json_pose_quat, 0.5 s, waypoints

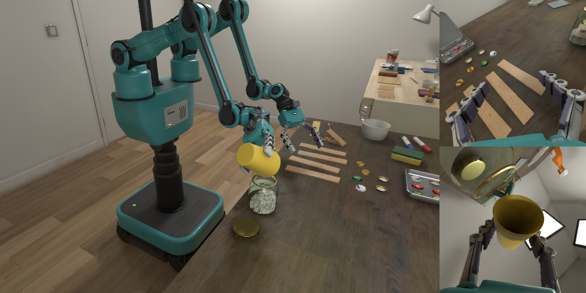R 688 -398 171, 36 -93 -5, 65 22 72, 65. L 747 -65 68, 64 -51 -57, -63 -78 0, 106. Camera 903 -944 499, -45 77 -45, 86 51 0
{"right": {"position": [0.688, -0.398, 0.171], "rotation": [0.678, 0.611, 0.387, -0.134], "gripper": 0.065}, "left": {"position": [0.747, -0.065, 0.068], "rotation": [0.153, 0.836, -0.295, 0.436], "gripper": 0.106}}

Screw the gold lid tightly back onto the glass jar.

{"right": {"position": [0.690, -0.393, 0.173], "rotation": [0.692, 0.585, 0.394, -0.157], "gripper": 0.062}}
